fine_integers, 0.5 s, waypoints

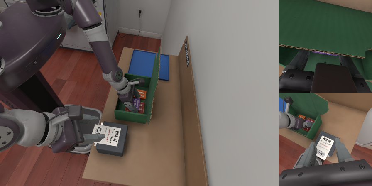R 409 -266 247, 52 38 -76, 58 -81 -1, 50. L 512 -32 49, 50 1 -87, -1 100 1, 82. Base. Camera 520 -401 656, 0 58 -81, 98 14 10
40915,-26627,24664,-26294,-8374,-9603,4990,51173,-3176,4901,-131,26236,167,8156,0,0,0

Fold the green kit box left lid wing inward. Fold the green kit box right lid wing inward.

40912,-26380,24869,-26186,-9331,-9199,3594,51267,-3168,6191,-132,26238,169,8156,-12,-15,-1
